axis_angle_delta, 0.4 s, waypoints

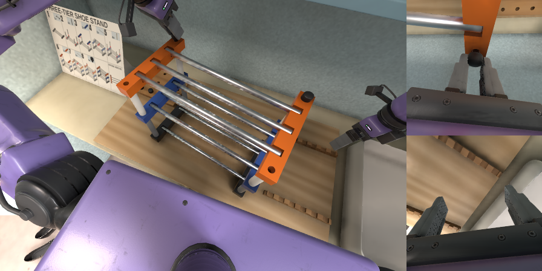R 461 -341 174, 0 0 -100, 59 -80 0, 94. L 516 256 359, 48 -17 -86, 34 94 0, 23. Base. Head 20 64. Camera 108 21 632, 41 15 -90, 34 -94 0

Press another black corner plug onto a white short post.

right position: 0.0 0.0 0.0
left position: 0.2 0.1 -1.2; rotation: -0.92 -0.20 0.34 0.1; gripper: 0.0
base: 0.0 0.0 0.0
